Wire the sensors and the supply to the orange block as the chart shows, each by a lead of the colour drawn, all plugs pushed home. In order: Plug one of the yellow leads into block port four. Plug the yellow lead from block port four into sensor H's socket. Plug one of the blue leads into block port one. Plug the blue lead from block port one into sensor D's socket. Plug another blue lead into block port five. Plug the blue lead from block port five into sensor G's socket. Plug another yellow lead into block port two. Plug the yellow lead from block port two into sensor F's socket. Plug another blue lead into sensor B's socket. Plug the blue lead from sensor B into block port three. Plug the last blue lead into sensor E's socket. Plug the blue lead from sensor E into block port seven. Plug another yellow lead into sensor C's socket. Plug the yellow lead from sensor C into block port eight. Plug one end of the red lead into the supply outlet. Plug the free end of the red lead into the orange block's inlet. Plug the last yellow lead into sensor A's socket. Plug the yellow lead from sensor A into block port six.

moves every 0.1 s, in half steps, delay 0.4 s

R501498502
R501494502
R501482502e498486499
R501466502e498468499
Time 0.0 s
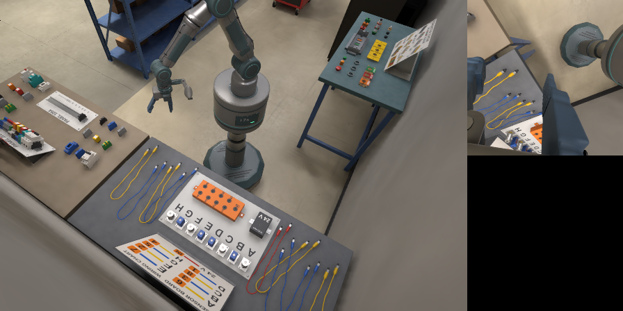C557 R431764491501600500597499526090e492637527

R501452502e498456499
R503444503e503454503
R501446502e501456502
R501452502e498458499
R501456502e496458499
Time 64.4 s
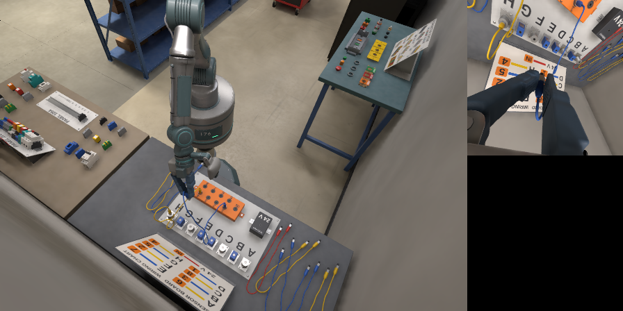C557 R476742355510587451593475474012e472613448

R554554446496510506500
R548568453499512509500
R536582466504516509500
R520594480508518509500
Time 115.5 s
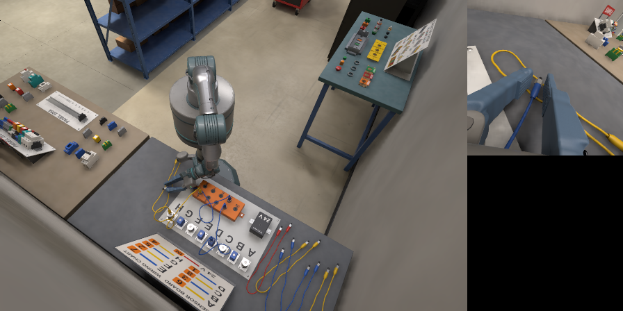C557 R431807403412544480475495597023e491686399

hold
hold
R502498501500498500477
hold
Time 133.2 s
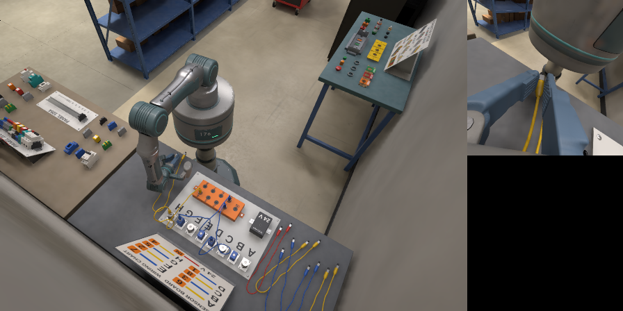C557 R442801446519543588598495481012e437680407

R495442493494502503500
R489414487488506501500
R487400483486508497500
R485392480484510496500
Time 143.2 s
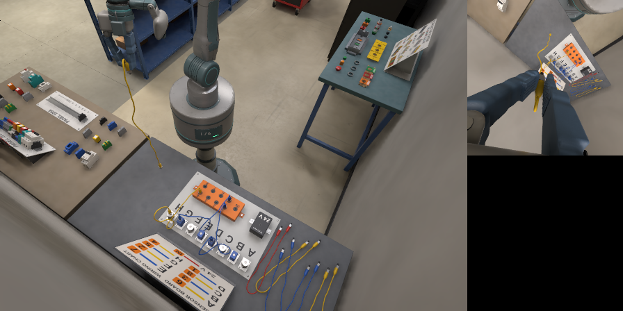C557 R427643423499596473600500498012e486601512

R444506500502510500500
R444512501502510500500
R446518501502508500500
R448524502502508502500
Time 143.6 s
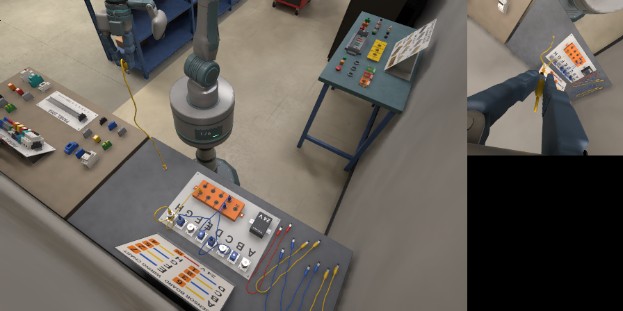C557 R423643423499596473600500496012e485600510

R448530501502510502500
R448536501502510502500
R446540501502510500500
R446542502502510500500
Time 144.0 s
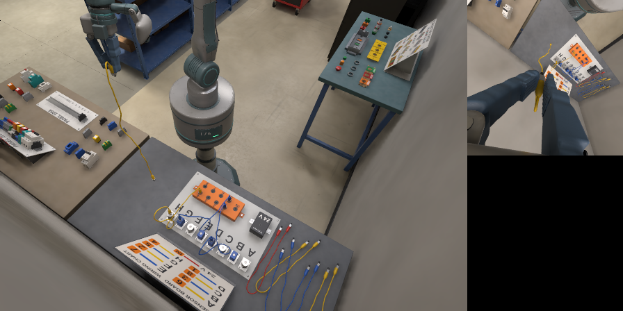C557 R412647423498597475599499490012e480600504

R447542500502510502500
R449542501502508502500
R449538502502508502500
R447532503502510502500
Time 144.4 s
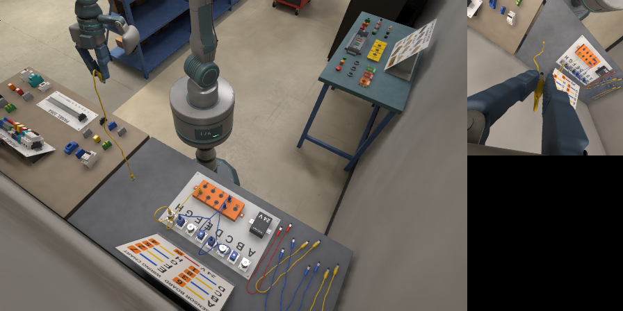C557 R400655422497597477598499482012e475599498

R449524503502510502500
R453516503500508500500
R470506504500506500500
hold
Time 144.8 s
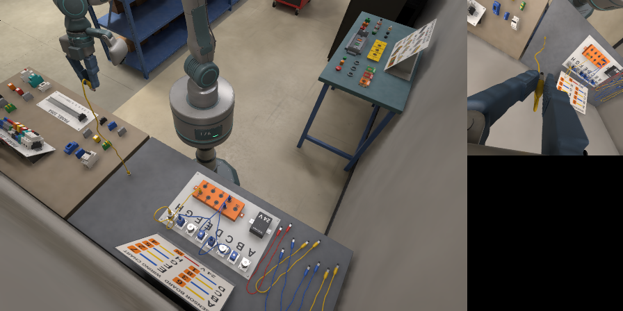C557 R389664422495598479597500476012e468600493

hold
hold
hold
hold
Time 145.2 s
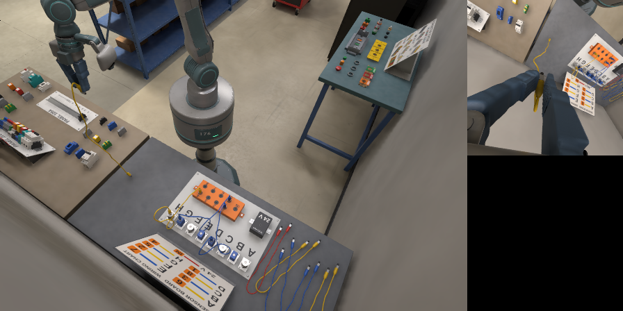C557 R382667422495598480596499472012e463600490

R528498502500496500500
R559498502500490500500
R592498501502486499500
R608498501501482498500
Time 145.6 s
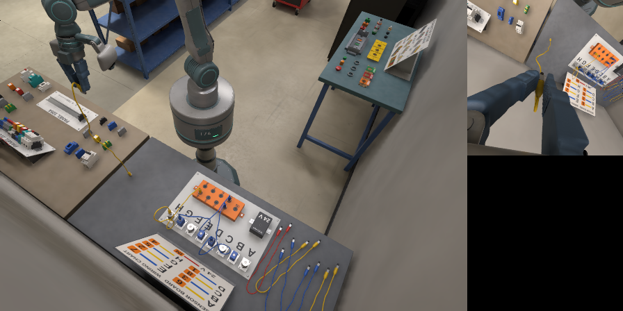C557 R382666422494598480596500472012e463600490

R615500498501480498500
R614502498501478496500
R613510498501476496500
R613518500503474494500
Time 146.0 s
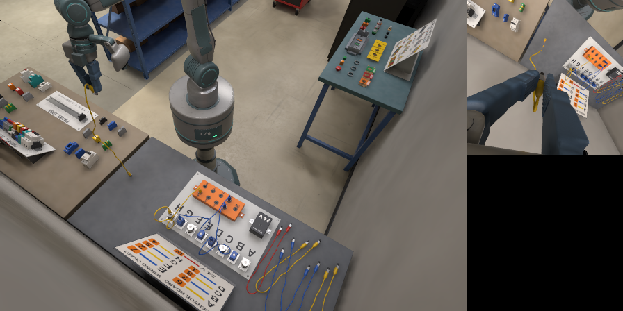C557 R398667421496598481598500481012e472599496

R610528502505472492500
R606538501508472490500
R602552500512472490500
R596562501515474489500
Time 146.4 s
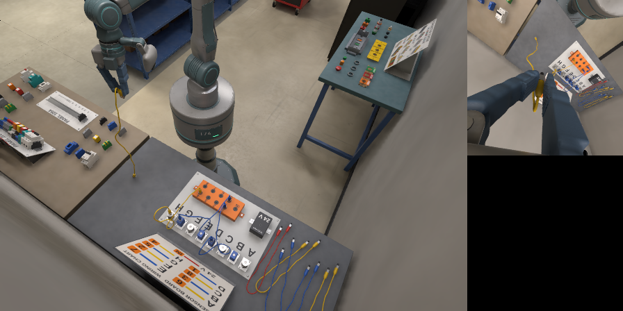C557 R421669420500598482600499497012e481600506

R588570503518478486500
R581578502515484484500
R573584495503500484500
R565588487492518484500
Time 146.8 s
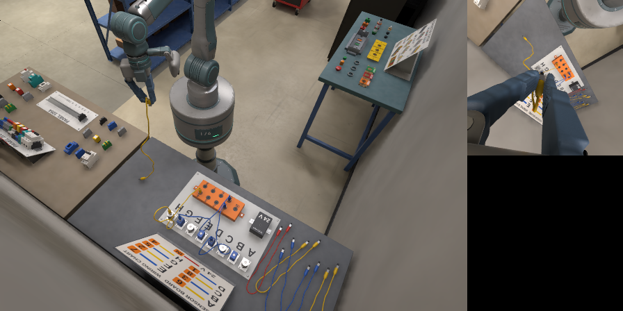C557 R442679420508599491599493516012e480600509

R561588478485528484500
R558588467485532485500
R557586456488532486500
R555584451489532489500
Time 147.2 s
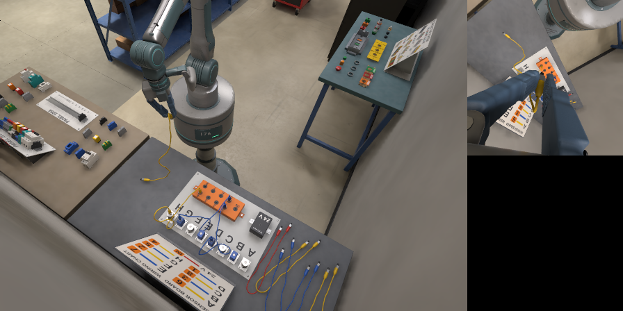C557 R457697419518598495597483517012e477600505

R552584451492532492500
R552584452492532492500
R553584453494532494500
R553584454494532499500
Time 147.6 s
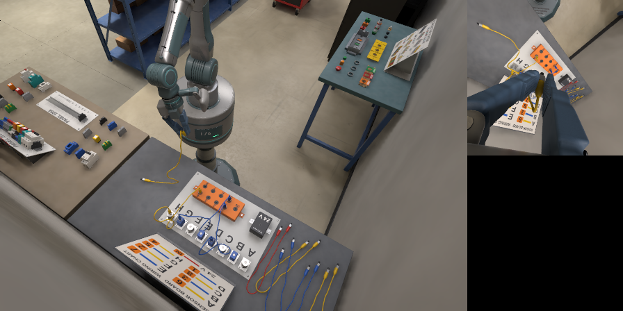C557 R469715411524596484597475497012e474599497

R551584453494530503500
R551586452495528505500
R551586452494528508500
R550586454492528509500
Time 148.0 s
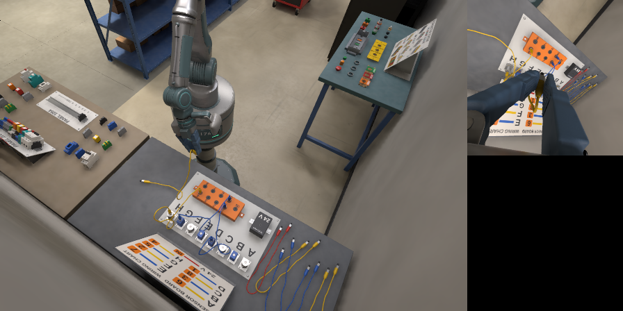C557 R480733401522594475593472476012e473601480

R547586456492526512500
R541588460491526515500
R534588465491526518500
R526584474490524519500
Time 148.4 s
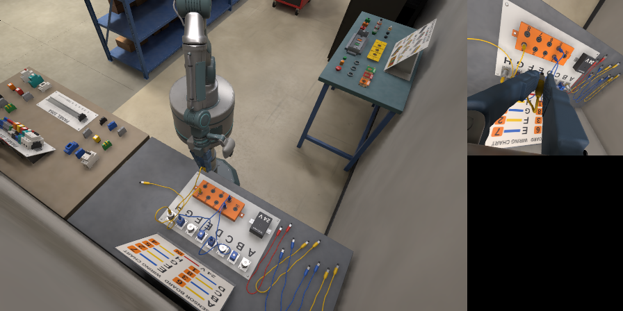C557 R490751391511594469588476459012e478608458

R519582481489522521500
R513582484488520521500
R507586490490518520500
R503584495494514518500
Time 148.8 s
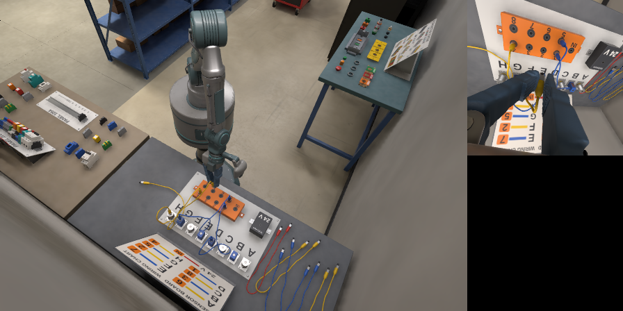C557 R497770383494593464582484445012e492620439

R500570497499510511500
R498552501501504504500
R497528503501500501500
hold
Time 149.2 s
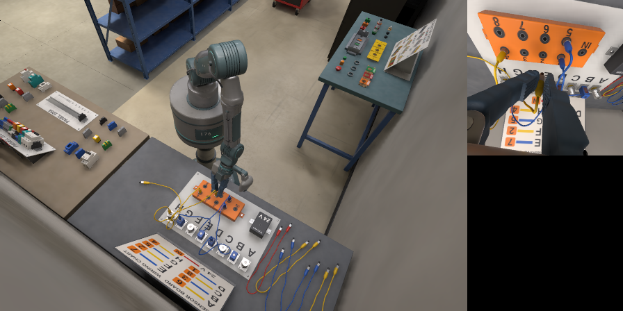C557 R499787381476589460576492436012e506637426

hold
hold
hold
hold
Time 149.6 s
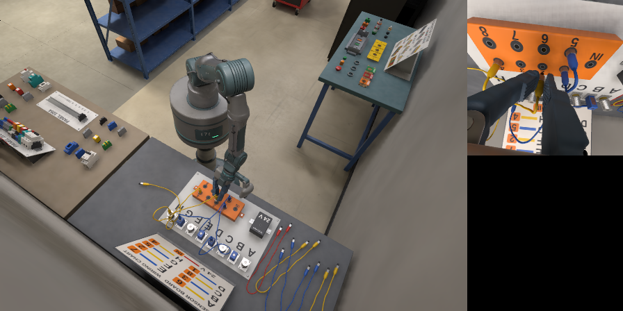C557 R499794381473588461575494435012e509644422

R497498500
hold
R497498500
hold
